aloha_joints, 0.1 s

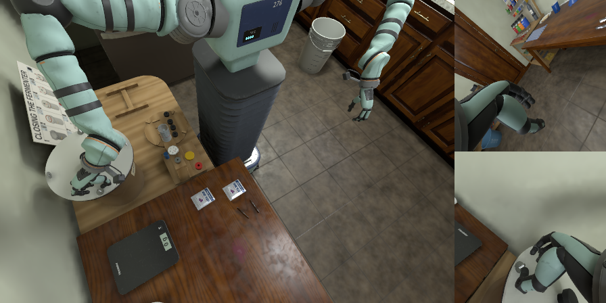R joints 46 115 -90 108 70 -64 146, 247 -667 246, 6 -5 -100, -8 -100 4, 18, tips 14 18 91, 15 60 91, 5 36 58. L joints 62 86 -87 125 49 -45 78, 411 288 223, 0 0 -100, -97 26 0, 32, tips 13 -17 104, 17 -61 105, 3 -62 105. Torso joints 356. Base. Camera 562 -452 868, -35 28 -90, 50 86 7
[1.083, 1.507, -1.524, 2.185, 0.860, -0.777, 1.363, 0.40, 0.013, -0.017, 0.104, 0.017, -0.061, 0.105, 0.003, -0.062, 0.105, 0.809, 2.009, -1.566, 1.891, 1.226, -1.120, 2.542, 0.22, 0.014, 0.018, 0.091, 0.015, 0.060, 0.091, 0.005, 0.036, 0.058, 0.356, 0.000, 0.000, 0.000]

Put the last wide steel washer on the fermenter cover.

[1.083, 1.506, -1.525, 2.183, 0.861, -0.777, 1.362, 0.41, 0.013, -0.016, 0.104, 0.017, -0.061, 0.105, 0.003, -0.062, 0.105, 0.813, 2.016, -1.559, 1.892, 1.241, -1.126, 2.528, 0.24, 0.014, 0.017, 0.091, 0.014, 0.062, 0.091, 0.005, 0.037, 0.061, 0.356, 0.000, 0.000, 0.000]
